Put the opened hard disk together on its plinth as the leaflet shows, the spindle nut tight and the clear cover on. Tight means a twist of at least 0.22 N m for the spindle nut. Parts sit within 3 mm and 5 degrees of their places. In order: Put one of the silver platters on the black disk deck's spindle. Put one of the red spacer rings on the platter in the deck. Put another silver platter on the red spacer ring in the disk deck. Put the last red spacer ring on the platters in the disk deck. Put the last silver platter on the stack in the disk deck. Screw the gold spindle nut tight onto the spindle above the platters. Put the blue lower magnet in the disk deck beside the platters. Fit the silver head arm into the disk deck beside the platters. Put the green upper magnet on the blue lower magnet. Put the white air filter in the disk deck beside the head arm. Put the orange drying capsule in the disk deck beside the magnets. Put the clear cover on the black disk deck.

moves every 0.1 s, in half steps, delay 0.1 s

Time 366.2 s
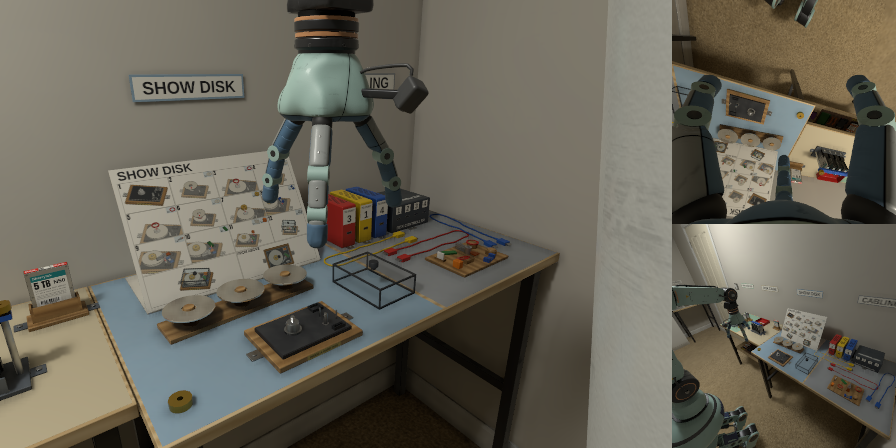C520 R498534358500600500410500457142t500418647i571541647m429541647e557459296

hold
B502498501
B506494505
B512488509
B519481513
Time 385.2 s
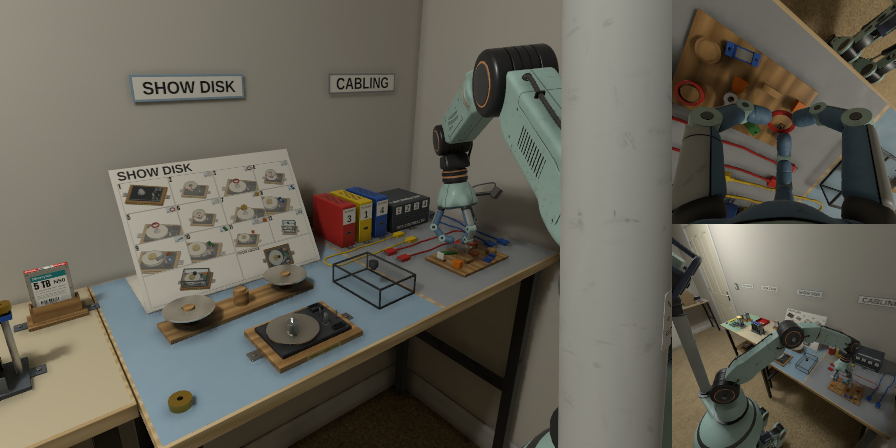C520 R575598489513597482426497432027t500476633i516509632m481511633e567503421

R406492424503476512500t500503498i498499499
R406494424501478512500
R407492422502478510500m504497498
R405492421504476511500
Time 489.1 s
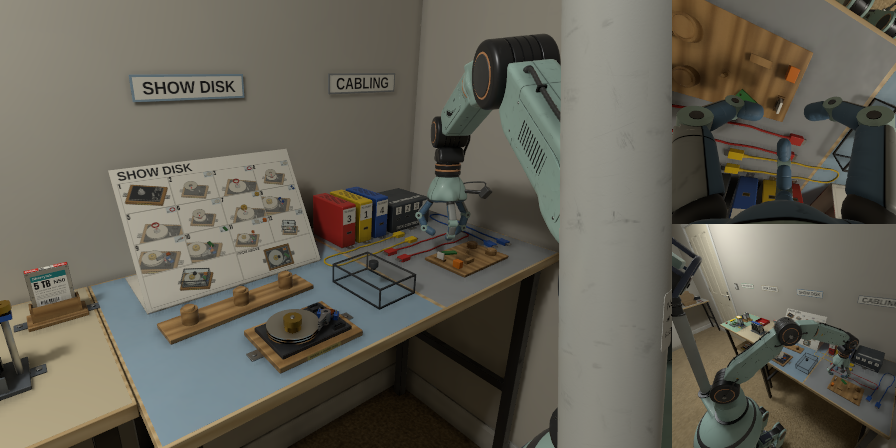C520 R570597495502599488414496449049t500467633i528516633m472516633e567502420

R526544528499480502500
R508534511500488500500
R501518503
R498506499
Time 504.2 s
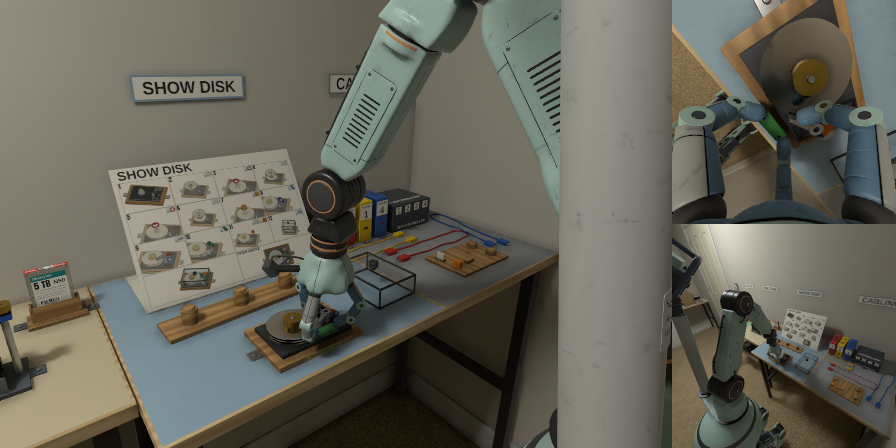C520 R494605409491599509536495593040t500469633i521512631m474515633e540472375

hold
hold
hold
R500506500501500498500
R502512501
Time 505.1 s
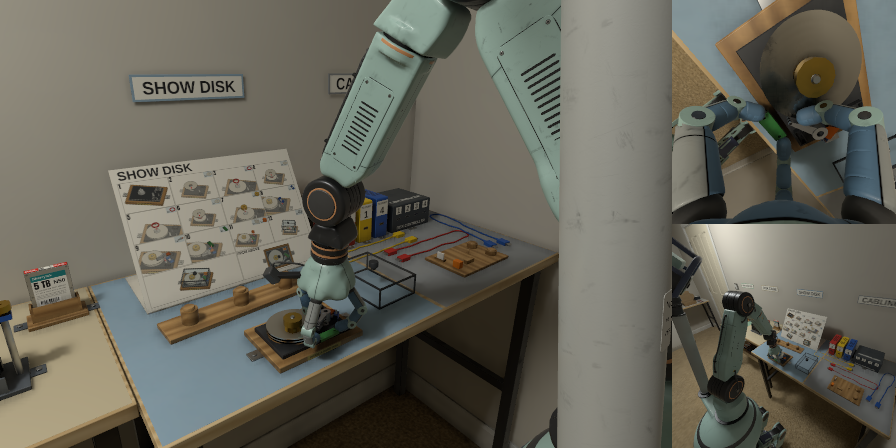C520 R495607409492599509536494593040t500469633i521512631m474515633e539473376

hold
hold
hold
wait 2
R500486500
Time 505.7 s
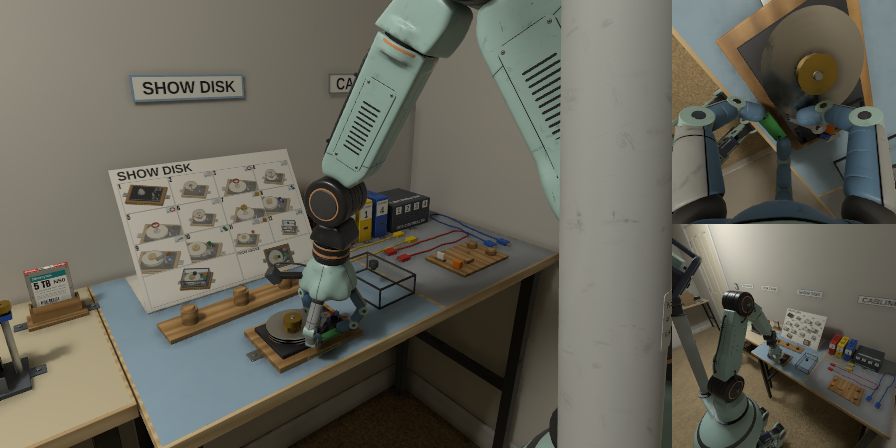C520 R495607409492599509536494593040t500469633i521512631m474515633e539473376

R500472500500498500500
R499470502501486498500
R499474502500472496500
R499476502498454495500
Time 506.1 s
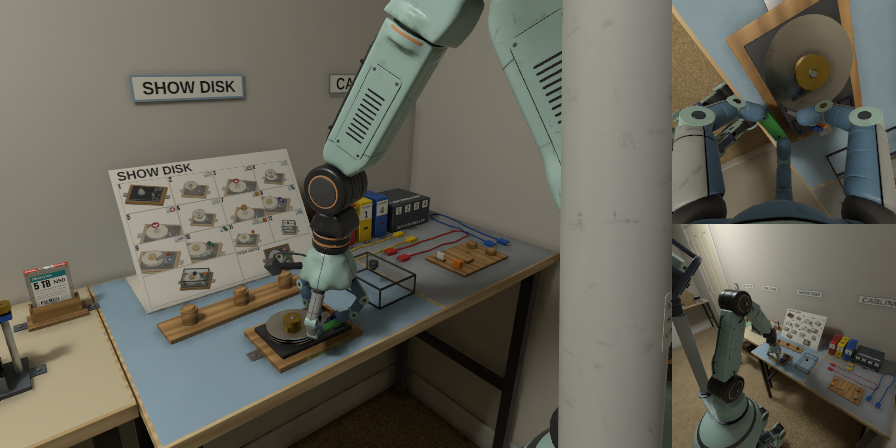C520 R495601409492599509526494596040t500469633i521512631m474515633e542471373

R501482503499438493500
R500486509499428493500
R500490513496422494500
R502494514496422494500
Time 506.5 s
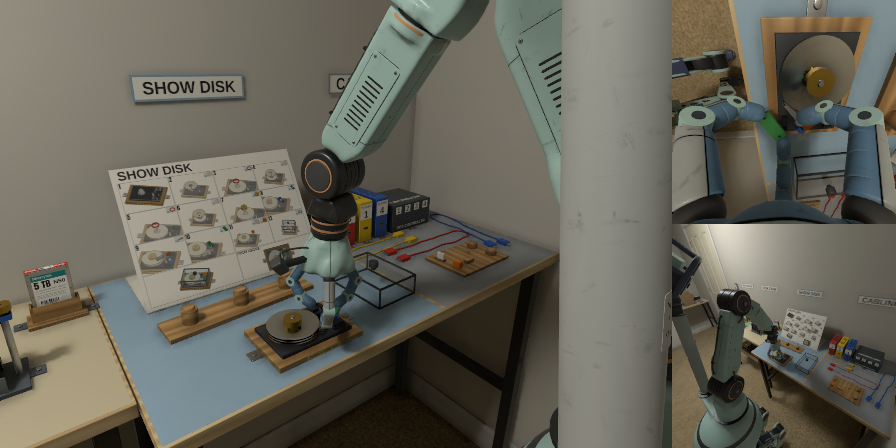C520 R495598411494600503474495596040t500469633i521512631m474515633e543470373

R501496516497422496500
R499498515496422498500
R501498516496420498500
R500498518496422498500
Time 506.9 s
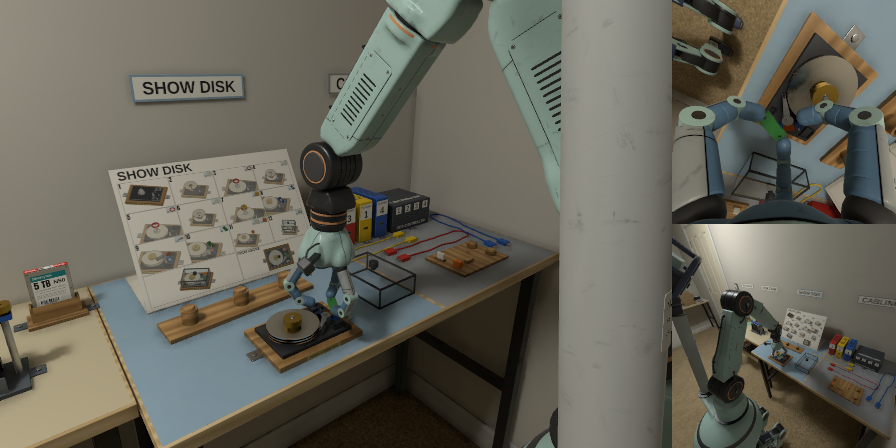C520 R495597413495600498429498571040t500469633i521512631m474515633e543471375

R500500518496422500500
R500502518496422503500
R501502516496422505500
R500504513496424505500
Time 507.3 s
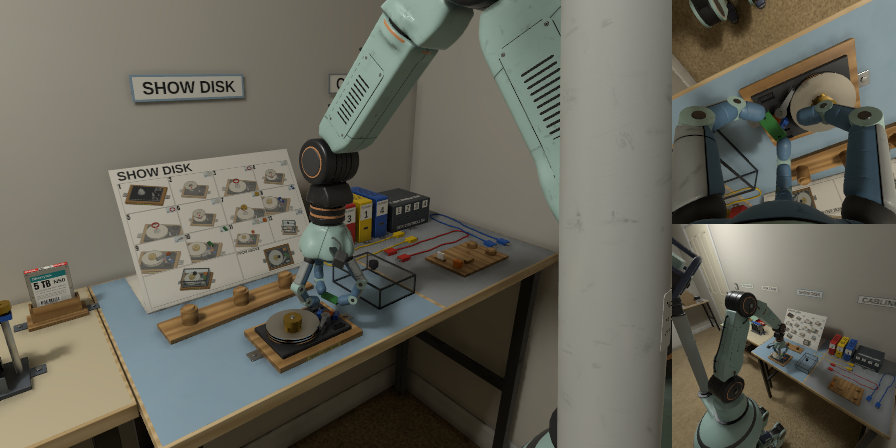C520 R496597417497600492401498512040t500469633i521512631m474515633e541474380

R500506513496432505500
R500512513496446505500
R500518513498464504500
R502524510499482502500
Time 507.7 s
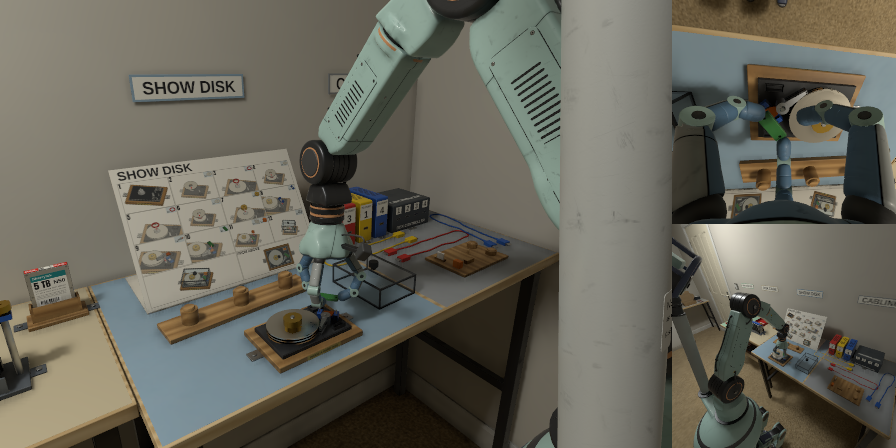C520 R496600420498599488404494471040t500469633i521512631m474515633e539477383

R500526504500494500500
R499518502
R500504500
hold
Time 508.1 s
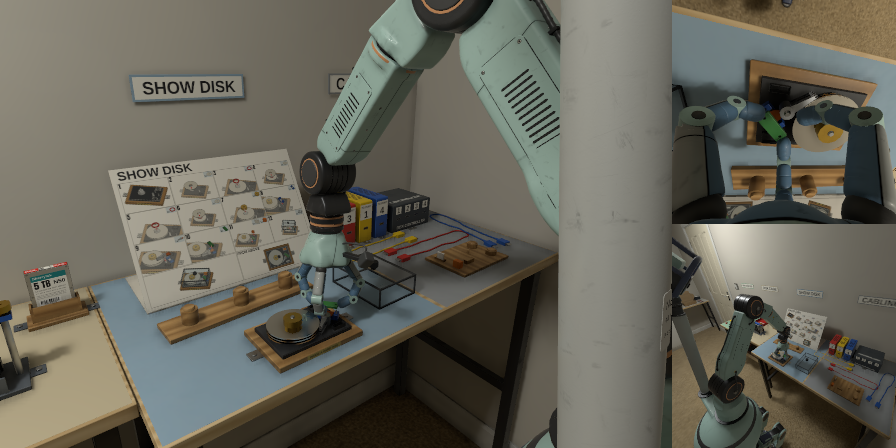C520 R496604421498599488405494469040t500469633i521512631m474515633e537479385

hold
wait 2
R501502498497500501500
R503504499496500503500
R503506499
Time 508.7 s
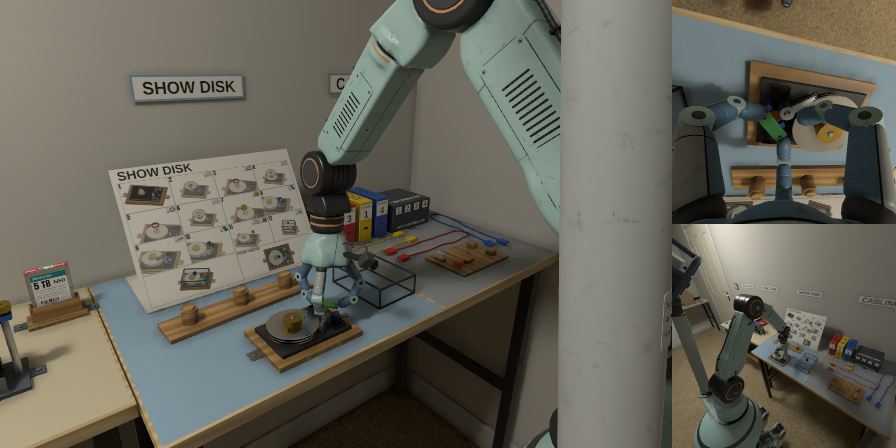C520 R496604421497599487405493469040t500469633i521512631m474515633e538479386

R501508498
R499510497
R500512500
hold
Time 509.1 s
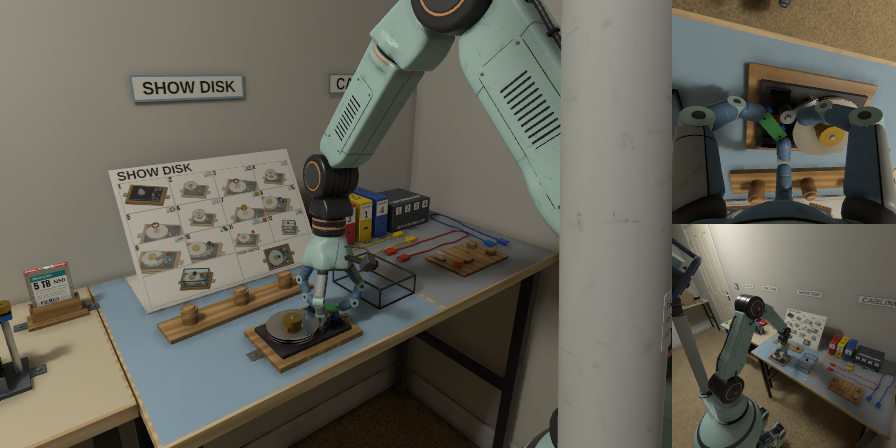C520 R496605420497599487405493469040t500469633i521512631m474515633e537479386

R500504500
hold
hold
Rm503496499
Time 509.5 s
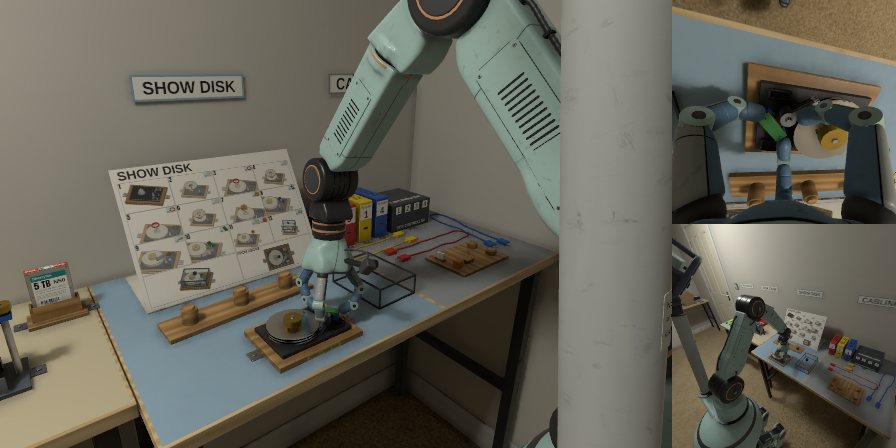C520 R496606420497599487405493469040t500469633i521512631m474515633e537480387

Rt500501499m501498499
Rt500499501m499500500
Rt500498502i502501500m499501500
Rm499501500
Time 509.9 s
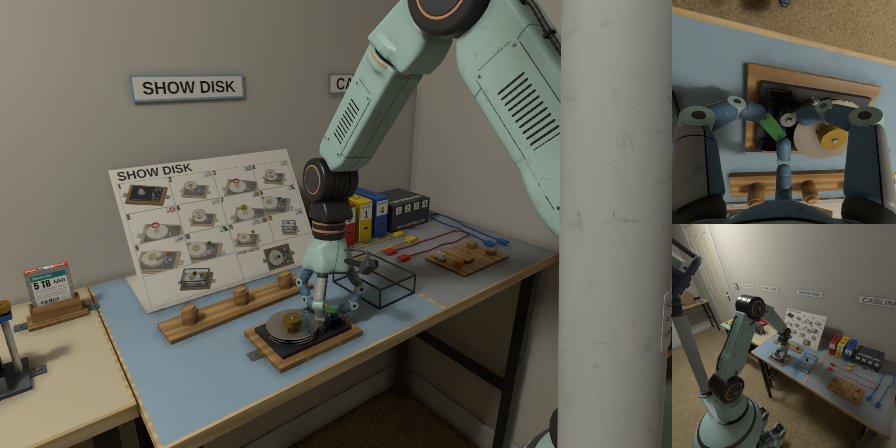C520 R496606420497599487405493469041t500469633i521512631m473515633e537480387

Rt500501499i505503501m499501500
Rt500501498i505503501
hold
Ri503502501
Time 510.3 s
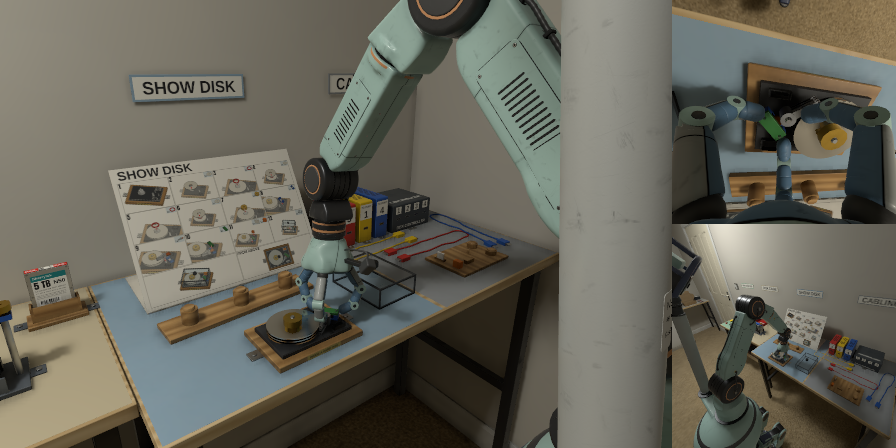C520 R496606420497599487405493469046t500469633i525515632m472516633e537480387

hold
R500490500
R500478500
R500464500
R500456500
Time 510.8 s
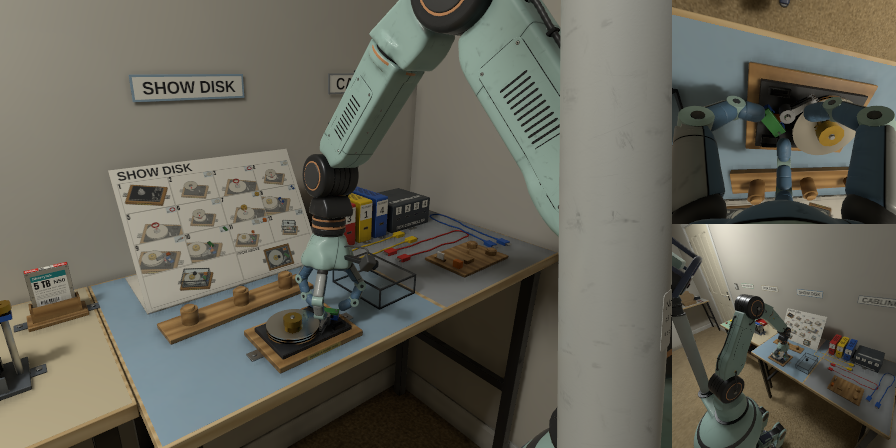C520 R496604421497599487405493469047t500469632i527516632m472516633e538479386

R500460500
R500472500
R499484502
hold
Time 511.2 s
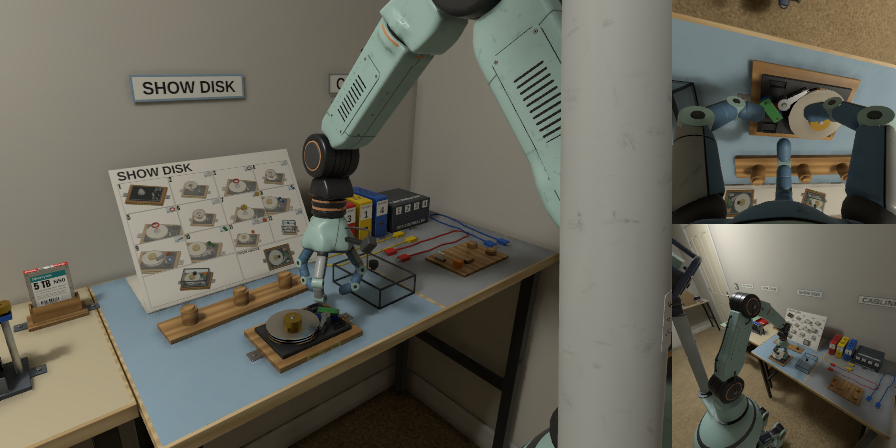C520 R496596420497599487405493469047t500469632i528516632m472516633e541475382

R500500500
hold
Rt500499500
Rt500496504i504502504m496502503
Rt500486511i515509512m485509512
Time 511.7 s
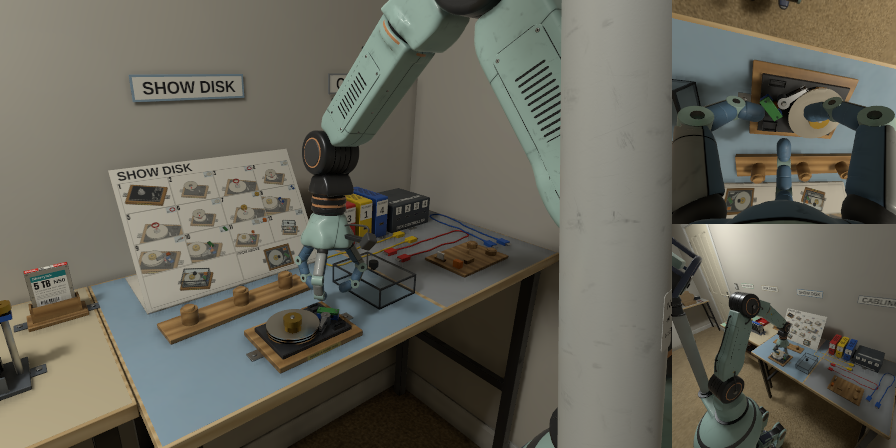C520 R496595420497599487405493469048t500468632i528516633m472516633e541475382

Rt500468515i531518515m469518515
Rt500459509i535520509m465520509
Rt500469503i523513503m477513503
Rt500482498i514508498m486508498
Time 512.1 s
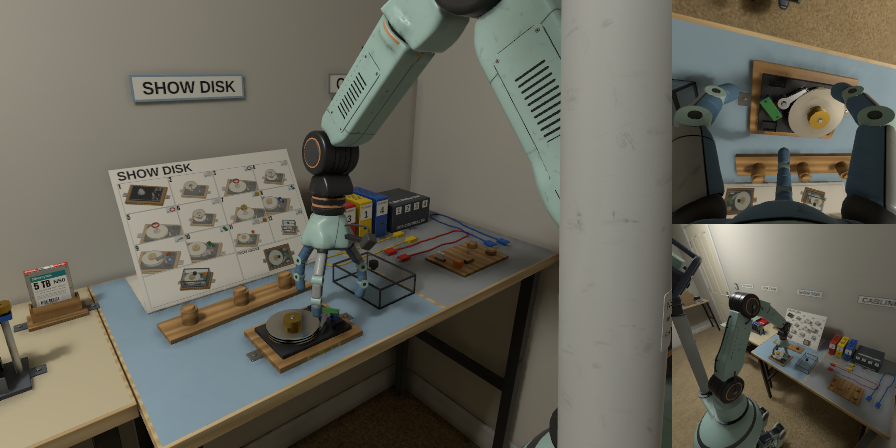C520 R496595420497599487405493469126t500430648i562536648m438535648e541475382

hold
hold
Rt500499500
R502494501t500509501i491495500m508495500
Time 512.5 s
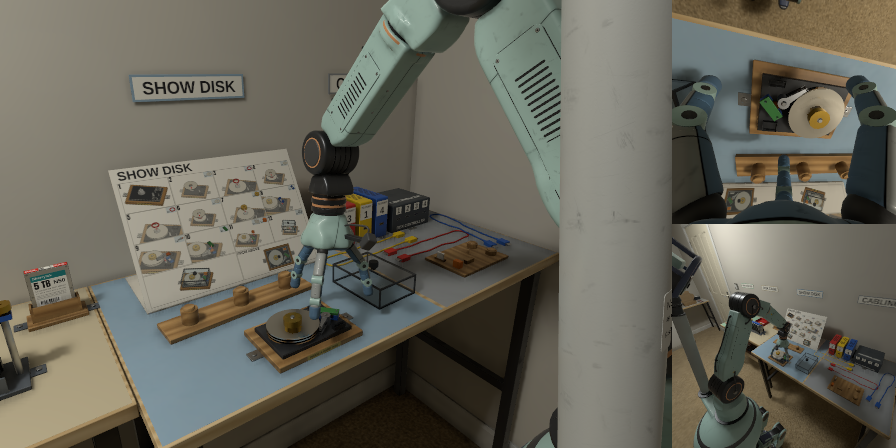C520 R496595420497599487405493469142t500418646i570541646m429541647e541475382

R503480504498504499500t500514500i489494500m511494500
R511470514499508497500i490494500m510495500
R533470533499514497500t500507500i490494500m509495500
R552478554499518497500t500505500i490494500m510495500
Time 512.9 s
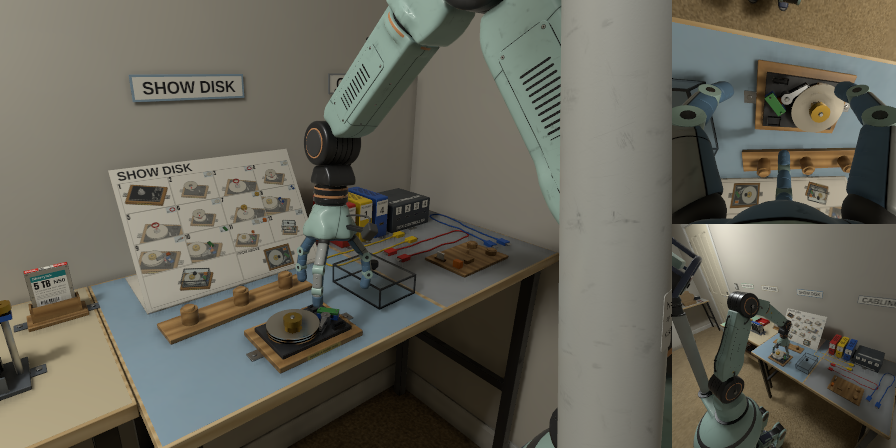C520 R498591423497599486404494473120t500432647i559534647m441534647e543474381

R566492571498518495500t500504500i490494500m509494500
R575504580498518495500t500505500i490494500m509494500
R579508585500520496500t500507500i490494500m509494500
R580506583500520496500t500509500i490494500m510495500
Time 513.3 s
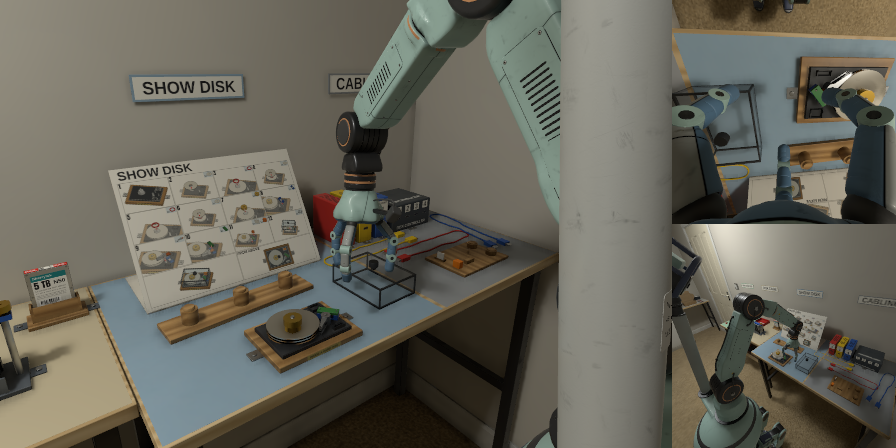C520 R513589438498599485401496487098t500438647i546527647m452527647e547475386

R579506580499518493500t500509500i490494500m510495500
R578508582501518494500t500509500i490494500m510494500
R577508584500518496500t500508500i489494500m510494500
R577506581500518496500t500510500i489494500m511494500
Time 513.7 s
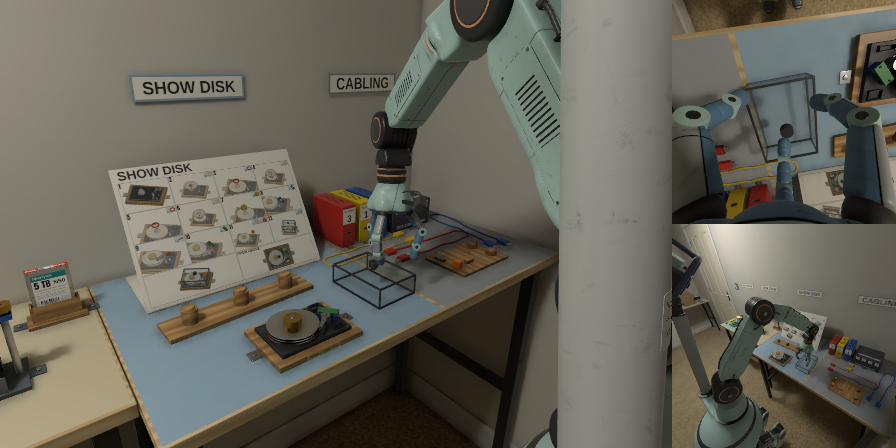C520 R530591456499599485400499501072t500450647i534520647m464521647e551480396

R577506581501520494500t500512500i489494500m511494500
R577508581501520494500t500512500i489494500m511494500
R578508582501518494500t500513500i491494500m511493500
R577508581502518496500t500513500i495497500m505497500
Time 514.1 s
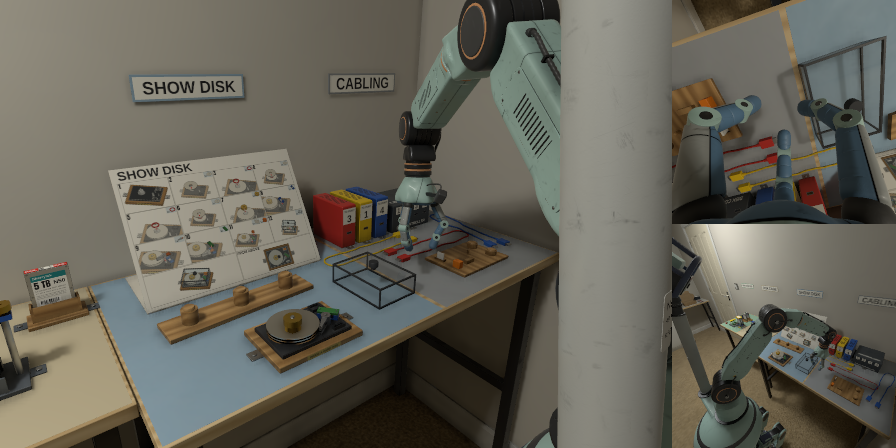C520 R550592477500599484402503518039t500466647i520512647m478513647e559491411

R575508580502518496500t500513500i497498500m505497500
R572514577501518494500t500502499i497498499m504498499
R559526562501518494500t500503498i493496497m508495497
R540534541502516496500t500501499i499499499m502499499
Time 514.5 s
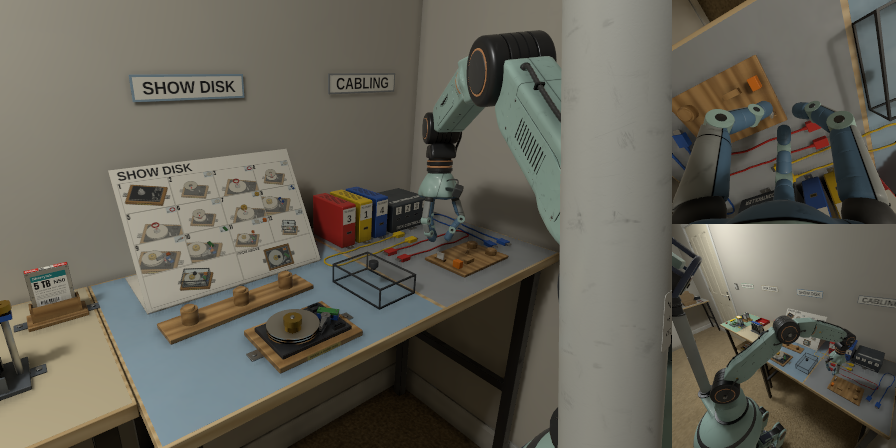C520 R564594491501599483405506529026t500475646i516509647m483510647e564501419

R520534523501510498500t500506499i496498498m504498498
R505526507501506498500t500506499i496498498m504498498
hold
R498502499
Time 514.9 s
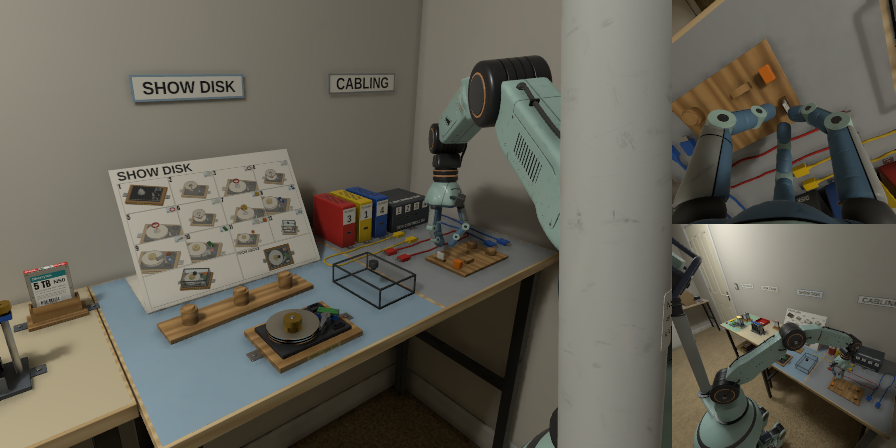C520 R568601495502599483407508536014t500481645i511506644m489507644e567509425

Rt500497501i505503502m496502502
Rt500499502i506504503m494503503
hold
Rm497502501
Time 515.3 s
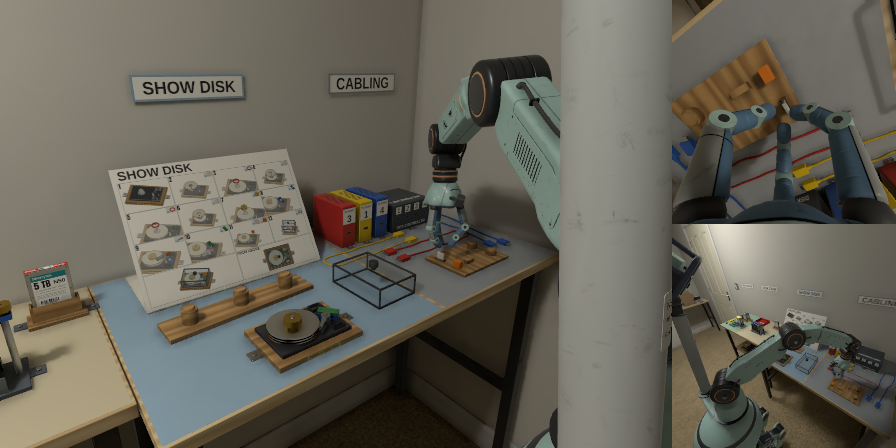C520 R567601495502599484407508536020t500481646i515509646m485508646e567509424

hold
hold
R500512500
R500522500501500498500
R498524499
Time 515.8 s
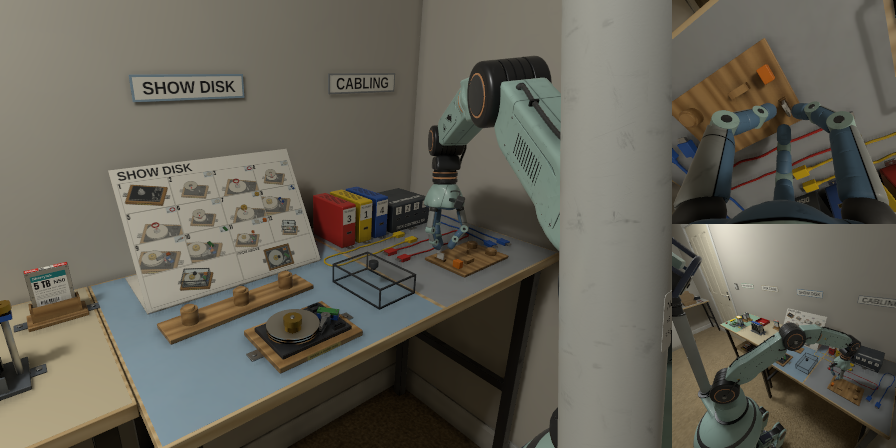C520 R567602495502599484407508536022t500481647i516510646m484509647e567510425

R498520499
R500518500
R502516501500502500500
R500510500
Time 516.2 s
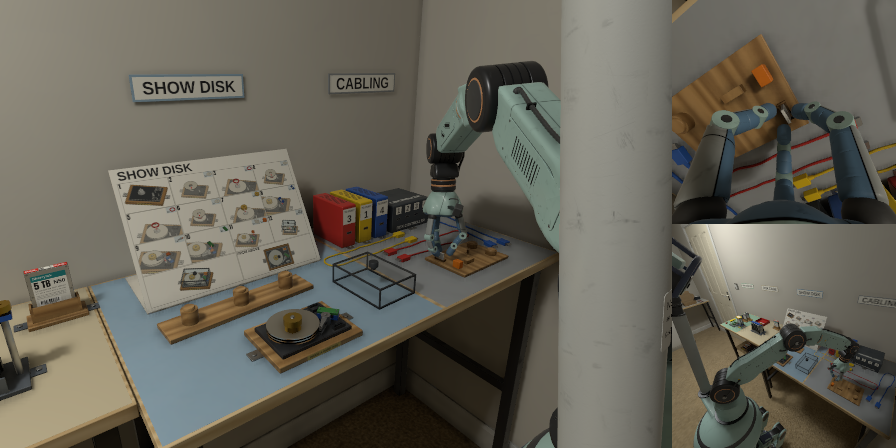C520 R567607495503599484407508536022t500481647i516510646m484509647e567511426

hold
R500500500
Rt500505500i496497500m504498500
hold
Rt500505500i496497500m504497500
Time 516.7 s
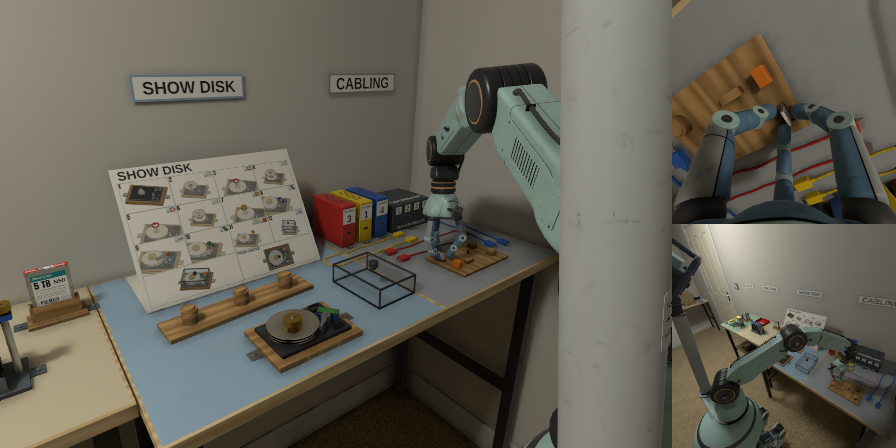C520 R567608496502599484407508537017t500484647i514508647m485509647e567512426

Rt500505500i496498500m500500499
Rt500505500i496498500m500500499
Rt500505500i496498500
Rt500501500i499499500
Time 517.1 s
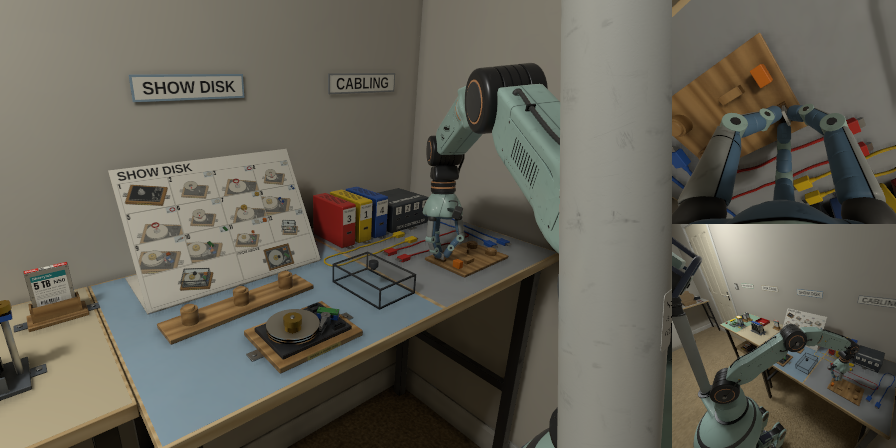C520 R567608496502599484407508537010t500490647i510506647m485509647e567512426

Rt500503498i495497497m505497498
Rt500506496i491495494m510494495
Rm509495496
Rt500506497i492494495
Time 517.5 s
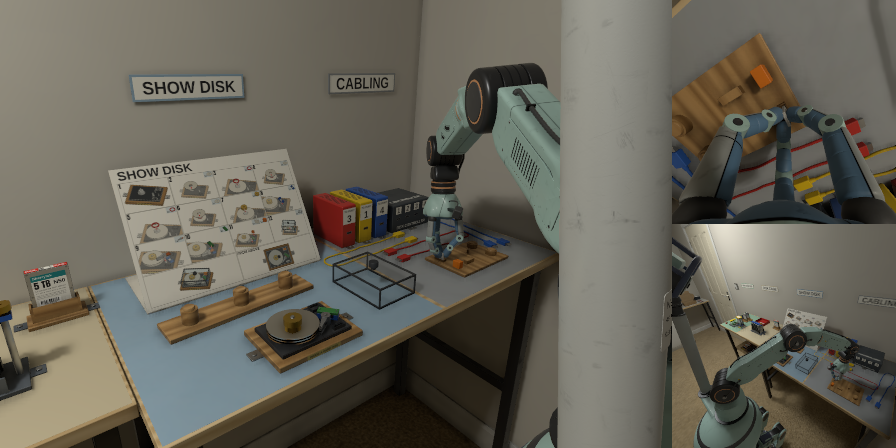C520 R567608495502599484407508537005t500492646i509506646m490505644e567512426

Rm503501500
Rt500503499i495495497m500503501
Ri495494497
hold
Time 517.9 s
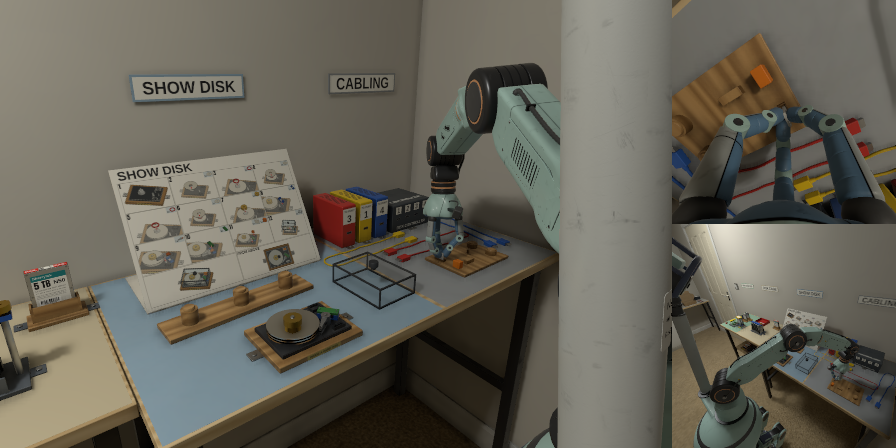C520 R567608496502599484407508537004t500492646i509506646m490505645e567512426

R500498500i494493496
R500486500
R498472499500502500500
R496452494503512499500
R488440483503526499500i494492495m501504500
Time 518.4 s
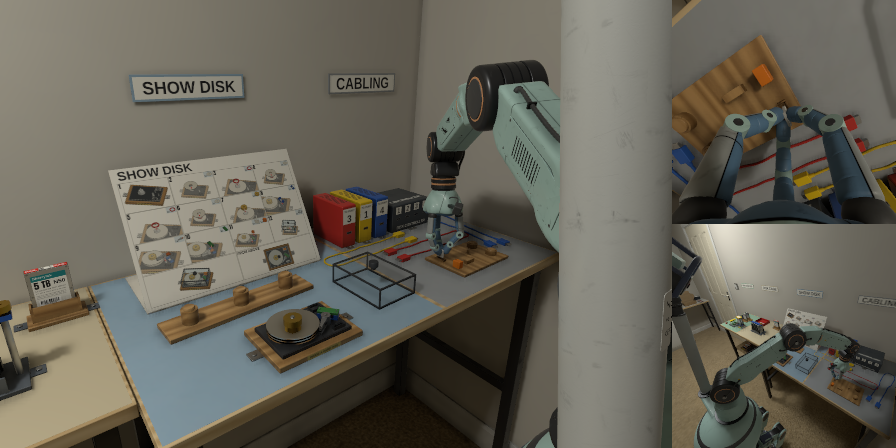C520 R567603495502599484408508539004t500492646i509506646m490505645e566508424

R463452453503542499500
R435472422504552500500
R421486405504554500500
R418494399503552499500t500504498m503501500
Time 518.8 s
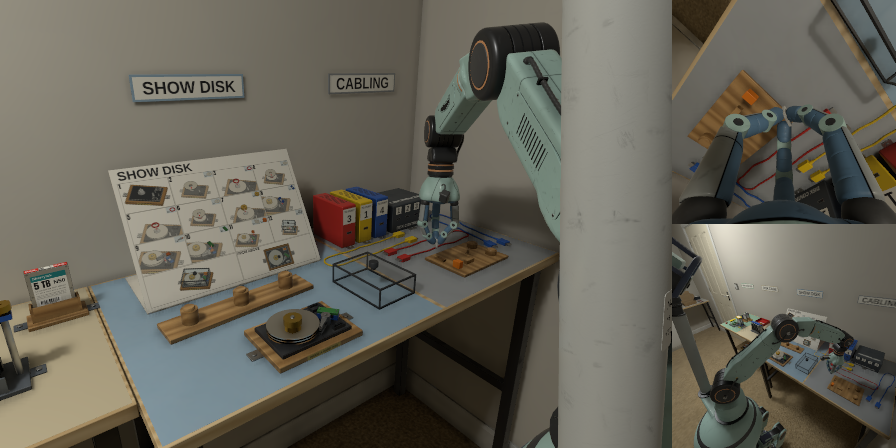C520 R559595486499599487422507562005t500491646i510506646m489507645e563496416

R420498399500550500500t500505497i493492495m504500499
R420496399499552502500i492492495
R419496397501552503500
R419496397499552502500
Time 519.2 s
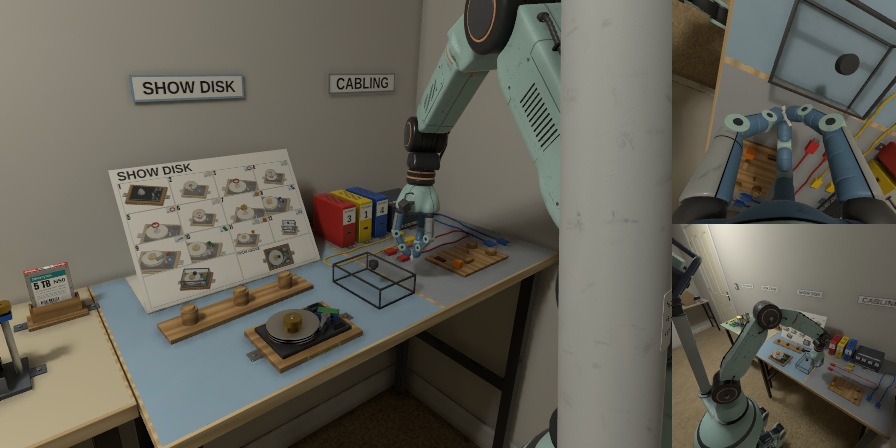C520 R541594464494599490452506588005t500492646i510505646m490507645e557482400

R418496399499552502500t501505498
R419498401499550502500
R420498399498550504500
R420498399496552505500
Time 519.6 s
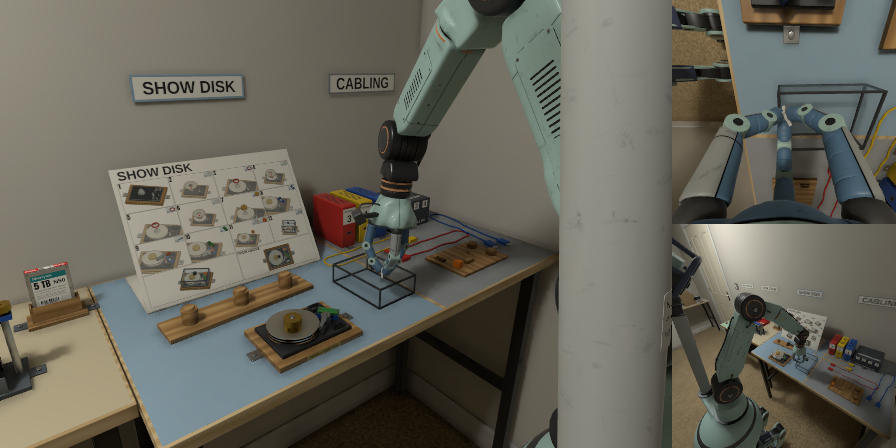C520 R523594441491599494489505599005t500492646i510505646m490506645e552473386

R424500408496550505500
R434506420497544505500
R448522437498532504500
R466536459496520503500
